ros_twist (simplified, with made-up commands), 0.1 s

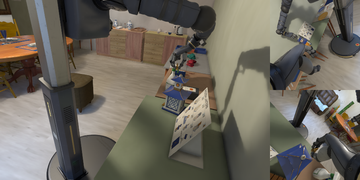R 489 -298 294, 0 1 -100, -63 77 0, 12, tips 15 34 124, 23 61 125, 6 61 125, -10 42 56, -22 42 51. L 396 295 402, 2 -1 -100, 27 96 0, 36, tips 15 -21 124, 24 -72 125, 6 -72 125, -10 -40 66, -22 -39 59. Base. Camera -371 -740 607, 66 59 -47, 69 -72 6

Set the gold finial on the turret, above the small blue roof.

right_twist: {linear: {x: 0.003, y: -0.069, z: 0.035}, angular: {x: 0.01, y: 0.02, z: 1.16}}
right_gripper: {position: 0.000}
right_thumb: {thumb_x: 0.000, thumb_y: 0.000, thumb_z: 0.000}
right_index: {index_x: 0.000, index_y: 0.000, index_z: 0.000}
right_middle: {middle_x: 0.000, middle_y: 0.000, middle_z: 0.000}
right_ring: {ring_x: 0.000, ring_y: 0.000, ring_z: 0.000}
right_little: {little_x: 0.000, little_y: 0.000, little_z: 0.000}
left_twist: {linear: {x: 0.000, y: 0.000, z: 0.000}, angular: {x: 0.00, y: 0.00, z: 0.00}}
left_gripper: {position: 0.036}
left_thumb: {thumb_x: 0.000, thumb_y: 0.000, thumb_z: 0.000}
left_index: {index_x: 0.000, index_y: 0.000, index_z: 0.000}
left_middle: {middle_x: 0.000, middle_y: 0.000, middle_z: 0.000}
left_ring: {ring_x: 0.000, ring_y: 0.000, ring_z: 0.000}
left_little: {little_x: 0.000, little_y: 0.000, little_z: 0.000}
cmd_vel: {linear: {x: 0.000, y: 0.000}, angular: {z: 0.00}}
